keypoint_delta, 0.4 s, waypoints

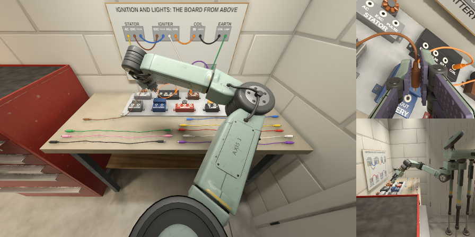R -134 306 570, 1 73 68, 80 -41 43, 10. Base. Head 0 43. Camera 441, 0 68 73, 100 0 0

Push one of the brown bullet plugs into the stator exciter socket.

R449515530506441552496456531 B500500500
